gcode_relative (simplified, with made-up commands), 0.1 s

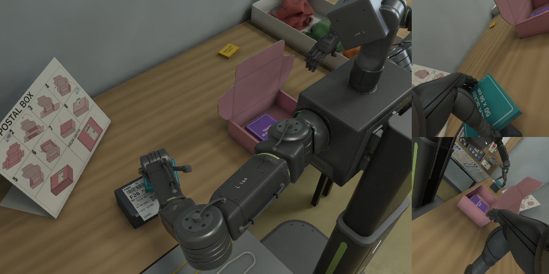R 363 -364 142, 0 3 -100, -1 100 3, 81, tips 13 -30 91, 17 109 91, 3 109 92, -11 110 89, -26 104 71. L 367 379 112, 2 -1 -100, -87 49 -2, 81, tips 13 15 101, 17 -94 102, 3 -92 104, -10 -92 101, -23 -86 87. Base. Camera -261 759 1076, 50 -44 -74, -66 -76 1

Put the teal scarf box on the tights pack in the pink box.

T2 G91 G1 X-2.3 Y-14.8 Z-0.3 A-0.2 B0.0 C-4.3 S80.6
